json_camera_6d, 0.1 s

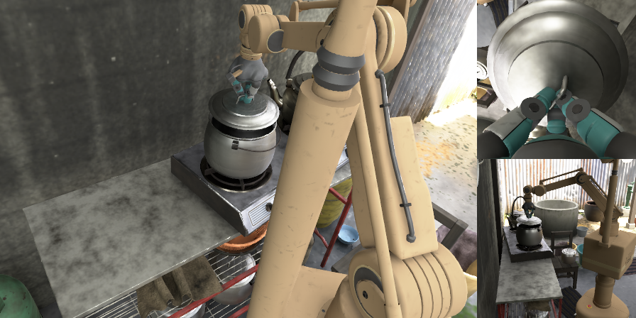R 20 -186 1048, -10 77 63, -48 -59 65, 0, tips 0 -12 120, 8 5 119, -6 4 118. Camera 875, 10 -77 -63
{"arm": {"position": [0.020, -0.186, 1.048], "rotation": [-0.870, 0.234, -0.433, -0.482, -0.589, 0.649], "gripper": 0.000, "thumb": [0.000, -0.012, 0.120], "index": [0.008, 0.005, 0.119], "middle": [-0.006, 0.004, 0.118]}}

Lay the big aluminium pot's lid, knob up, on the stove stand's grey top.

{"arm": {"position": [0.020, -0.189, 1.046], "rotation": [-0.870, 0.234, -0.433, -0.482, -0.589, 0.649], "gripper": 0.008, "thumb": [0.000, 0.011, 0.103], "index": [-0.014, -0.008, 0.097], "middle": [0.013, -0.008, 0.097]}}
